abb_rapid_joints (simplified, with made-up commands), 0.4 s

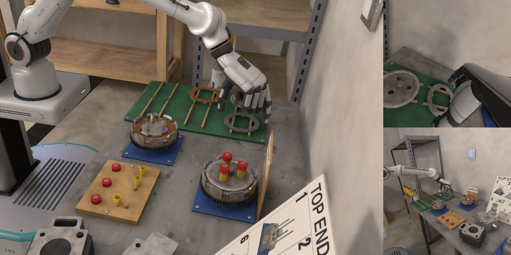R joints 11 37 69 -19 43 0, 833 -144 851, 1 0 -100, 95 -31 1, 83, tips 21 -5 176, 21 138 178, 9 62 105, -14 57 93, -30 56 84. Torso joints 335. Camera 804 -1034 1374, -11 82 -56, 98 17 5
MoveAbsJ [10.8,36.7,68.9,-18.6,43.4,0.2], v10, fine, tool0;
g_MoveTo 83.5;
Set_thumb [21.5,-5.0,176.3];
Set_index [21.2,137.6,178.0];
Set_middle [8.9,61.9,105.1];
Set_ring [-13.7,57.0,93.3];
Set_little [-30.4,55.6,84.2];
Set_torso [335.3];

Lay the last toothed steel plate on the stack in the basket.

MoveAbsJ [10.9,37.8,70.3,-18.2,40.6,1.4], v60, fine, tool0;
g_MoveTo 83.7;
Set_thumb [21.6,-5.2,176.3];
Set_index [21.3,137.7,177.9];
Set_middle [8.9,62.0,105.2];
Set_ring [-13.8,57.3,92.7];
Set_little [-30.2,55.6,84.3];
